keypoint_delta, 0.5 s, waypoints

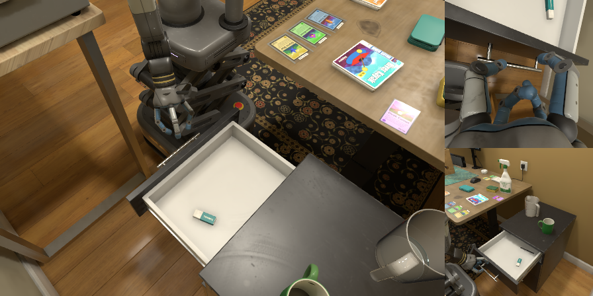R -123 673 493, 17 82 -55, -95 -1 -30, 39, tips 0 -35 124, 47 0 123, 0 18 123, 17 0 79. Camera 769, 1 84 54, 100 -2 0

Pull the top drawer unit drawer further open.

R548479439464496468451483489t500500500i500500500m500500501r500500500
